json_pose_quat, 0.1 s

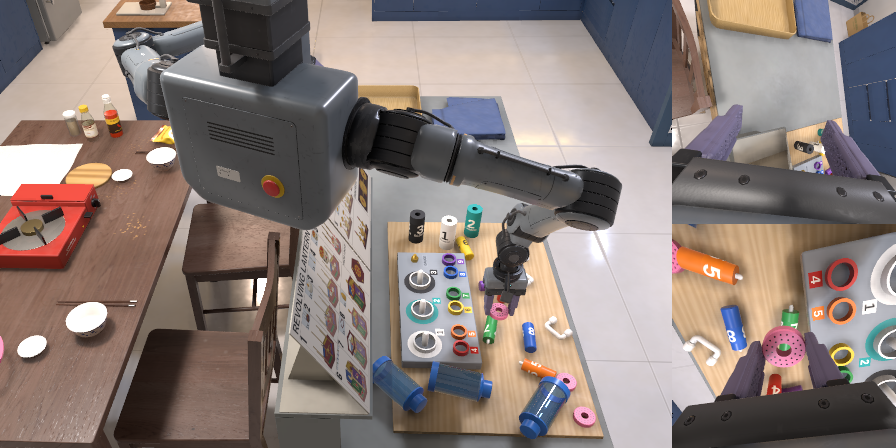R 270 -448 135, -1 -1 -100, -39 92 0, 49. L 614 247 459, 55 -33 -76, 5 -90 43, 94. Base. Camera -820 -551 1304, 68 34 -65, 43 -90 -2
{"right": {"position": [0.270, -0.448, 0.135], "rotation": [0.004, 0.201, -0.980, 0.002], "gripper": 0.049}, "left": {"position": [0.614, 0.247, 0.459], "rotation": [0.205, 0.935, 0.089, 0.277], "gripper": 0.094}, "base": [0.000, 0.000, 0.000]}

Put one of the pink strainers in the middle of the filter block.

{"right": {"position": [0.267, -0.389, 0.145], "rotation": [0.005, 0.201, -0.980, 0.001], "gripper": 0.042}, "left": {"position": [0.615, 0.247, 0.459]}}
